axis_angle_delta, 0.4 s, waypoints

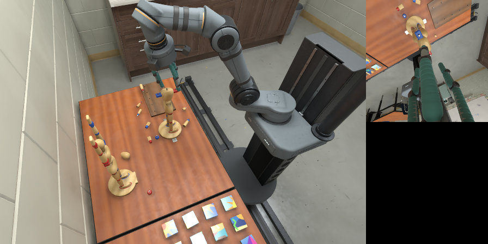R 471 -202 347, -23 -7 -97, 27 -96 1, 71. Base. Camera 668 411 920, -23 -56 -79, -93 37 0

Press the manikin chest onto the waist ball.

position: 2.0 -1.9 -0.8; rotation: 0.11 -0.66 -0.75 20.4
base: 0.0 0.1 0.0
